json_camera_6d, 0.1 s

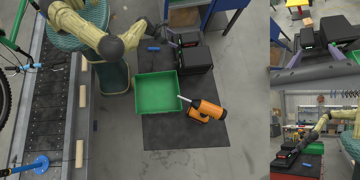R 231 -297 883, 86 21 46, 2 90 -44, 88. Camera 870, -14 -30 -94
{"arm": {"position": [0.231, -0.297, 0.883], "rotation": [0.506, -0.393, -0.768, 0.024, 0.896, -0.443], "gripper": 0.088}}

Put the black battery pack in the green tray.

{"arm": {"position": [0.252, -0.317, 0.886], "rotation": [0.479, -0.326, -0.815, 0.054, 0.938, -0.343], "gripper": 0.096}}
